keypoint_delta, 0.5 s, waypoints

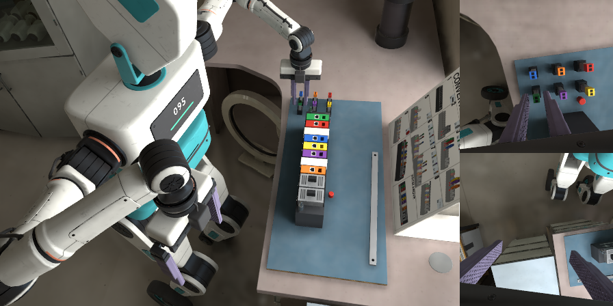R -146 725 352, 0 100 0, 48 0 88, 128. L 122 1066 1047, 0 100 0, 98 0 -17, 27. Base. Camera 1138, -9 78 62, 99 11 0

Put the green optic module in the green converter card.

R500501500 L500506500474500505526500495 B500500501
